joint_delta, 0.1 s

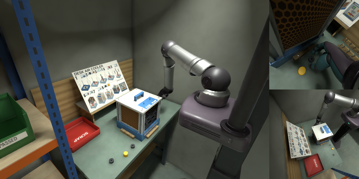R joints 26 78 -16 90 -84 -51 42, 471 -166 31, -9 19 -98, 91 42 0, 39, tips 15 20 125, 24 74 126, 7 74 125, -10 41 66, -21 40 59. Torso joints 921. Base. Camera -22 684 735, 55 -70 -46, -78 -62 1

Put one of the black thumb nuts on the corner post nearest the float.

R504521505484508501492501t500500500i500501500m500501500r500500500l500500500
